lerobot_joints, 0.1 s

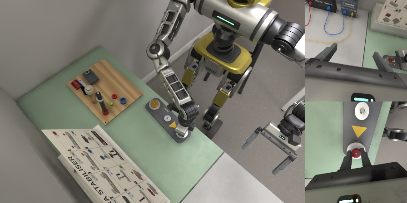R joints 62 -7 -83 61 -119 85 146, 439 89 37, 0 0 -100, -98 -18 0, 26. L joints -22 68 30 128 -119 66 21, 429 383 245, 69 -6 -72, -10 -99 -1, 110. Torso joints 471. Base. Camera 824 224 1004, -38 -31 -87, -64 77 1
{"right_j1.pos": 62.1, "right_j2.pos": -6.8, "right_j3.pos": -82.8, "right_j4.pos": 60.8, "right_j5.pos": -119.5, "right_j6.pos": 85.3, "right_j7.pos": 146.4, "right_grip.pos": 24, "left_j1.pos": -21.6, "left_j2.pos": 68.3, "left_j3.pos": 29.6, "left_j4.pos": 128.0, "left_j5.pos": -118.5, "left_j6.pos": 66.3, "left_j7.pos": 21.4, "left_grip.pos": 100, "t1.pos": 471.1, "forward.pos": 0.0, "left.pos": 0.0, "turn_left.pos": 0.0}

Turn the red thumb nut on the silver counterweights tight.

{"right_j1.pos": 62.2, "right_j2.pos": -6.8, "right_j3.pos": -82.7, "right_j4.pos": 60.8, "right_j5.pos": -119.4, "right_j6.pos": 85.5, "right_j7.pos": 146.4, "right_grip.pos": 36, "left_j1.pos": -21.6, "left_j2.pos": 68.3, "left_j3.pos": 29.6, "left_j4.pos": 128.0, "left_j5.pos": -118.6, "left_j6.pos": 66.3, "left_j7.pos": 21.4, "left_grip.pos": 100, "t1.pos": 471.3, "forward.pos": -0.2, "left.pos": 0.0, "turn_left.pos": 0.0}
